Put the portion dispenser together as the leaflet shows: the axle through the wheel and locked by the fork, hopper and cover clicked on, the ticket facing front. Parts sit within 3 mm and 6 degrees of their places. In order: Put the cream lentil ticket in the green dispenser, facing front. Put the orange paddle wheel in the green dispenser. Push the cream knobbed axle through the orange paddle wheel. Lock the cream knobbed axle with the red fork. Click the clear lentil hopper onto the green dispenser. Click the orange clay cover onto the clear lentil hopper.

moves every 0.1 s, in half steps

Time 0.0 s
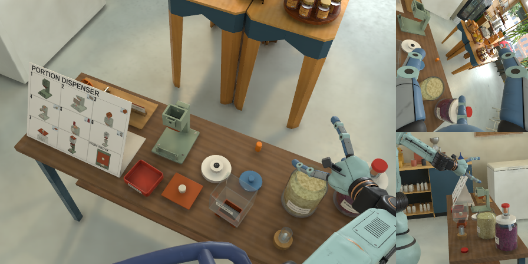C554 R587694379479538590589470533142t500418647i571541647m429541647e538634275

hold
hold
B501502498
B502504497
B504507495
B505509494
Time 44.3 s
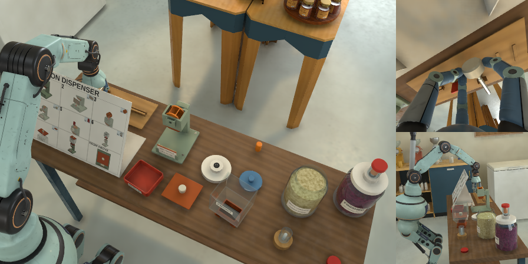C554 R410782494500600500492500600027t500494646i543526647m493505646e397669424

hold
hold
hold
R510492503504500497500
R519480506507500495500
R538462510514500492500
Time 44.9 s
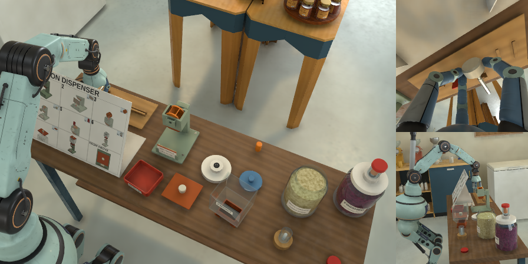C554 R413779494501600502492498600027t500494646i543526647m493505646e397667423

R556448515518500487500
R567438514521500487500
R575430514524502486500
R578428508525502484500
R579426502525502484500
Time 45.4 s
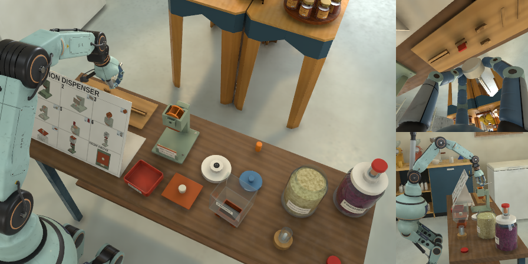C554 R429764498512597520492481598027t500494646i543526647m493505646e400658413

R579428493523500487500
R579430482520500488500
R577430467517502489500
R575434455514502492500
R569440442511502492500
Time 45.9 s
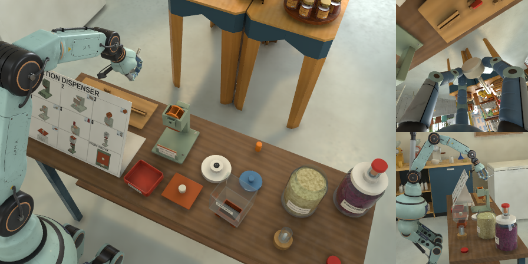C554 R450745494523590538489463592027t500494646i543526647m493505646e402648399

R562446433508502493500
R558450424
R553458415
R546466409499500502500
R539472405496502503500
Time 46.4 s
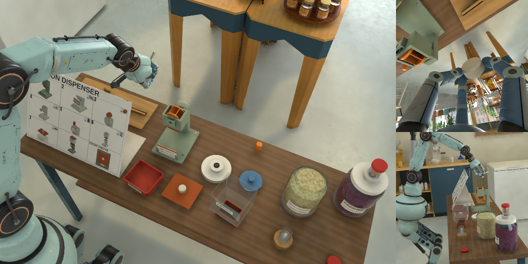C554 R468731471525587543489459590027t500494646i543525647m493505646e400641384

R533478399493502505500
R526488398489502508500
R520498397486500508500
R514506396484500509500
R509516396480502512500
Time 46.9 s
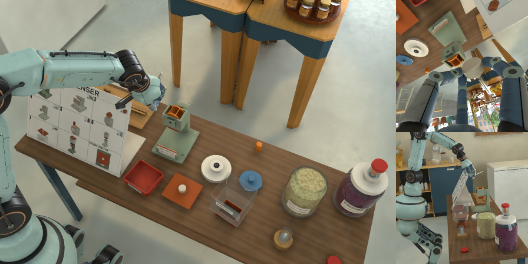C554 R474728446521591536491465593027t500494646i543525647m493505646e397637375

R504530397477502513500
R501544407476502514500
R500558413473502515500
R503572436472502517500
R508580461473500515500
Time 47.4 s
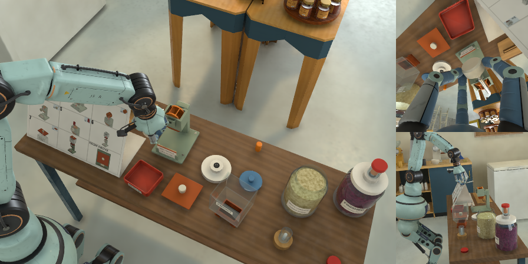C554 R475741418508599514496487599027t500494645i543525647m493505646e402638376

R514572487480500512500
R515558506484500509500
R511536513
R507514513
R503504506
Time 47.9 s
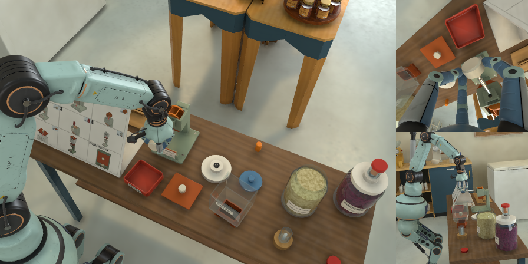C554 R478754418501600502497498600027t500494645i543525647m493505646e413644383

hold
hold
R500498500
hold
hold
hold
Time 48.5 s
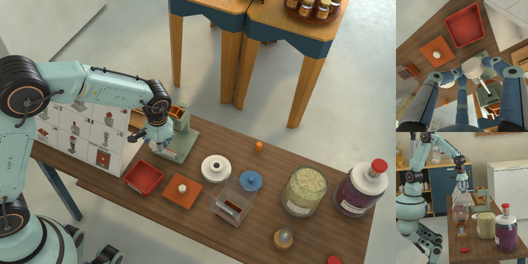C554 R478754419501600502497498600027t500494645i543525647m493505646e413644383

R502500501500502500500
R503500504
R503500506500502500500
R504502509500504500500
R505502512
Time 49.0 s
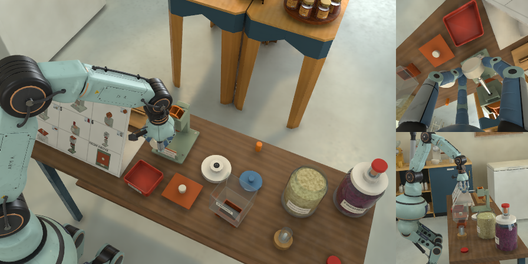C554 R479754420501600502499498600027t500494645i543525647m493505646e414645384

R505500512
R504500509
R503500506
hold
hold
hold
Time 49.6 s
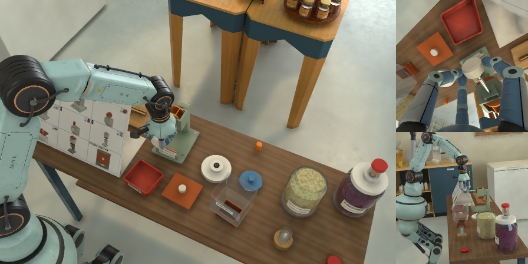C554 R480754422501600502499498600027t500494645i543525647m493505646e415646385

R505500507
R509500516
R514500528
R518500537
R520500543
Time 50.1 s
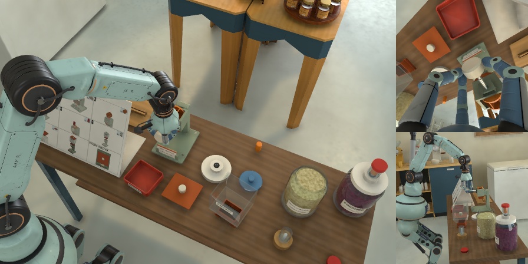C554 R483754428501600502499498600027t500494645i543525647m493505646e418648387

R520500543
R519500536
R515500527
R508500518
R505500512
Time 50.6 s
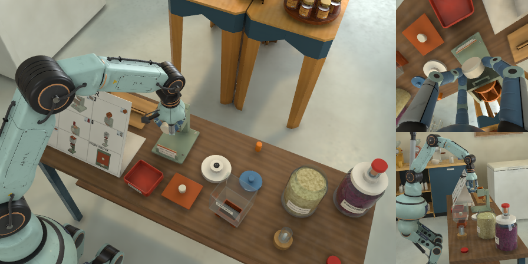C554 R487754436501600501499499600027t500494645i544525647m493505646e422653392

R505498507
hold
hold
Rt500492500i509505500m494502500
Rt500494499i512507499
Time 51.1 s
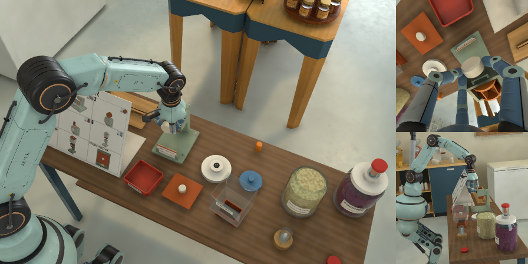C554 R487754437501600502499498600029t500493645i545524647m493505646e422653392

Rt500494499m494503501
Rt500493501i510507499m495503501
Rt500496502i505504500m494504502
Ri503502501m494505502
Ri503501500m496505501
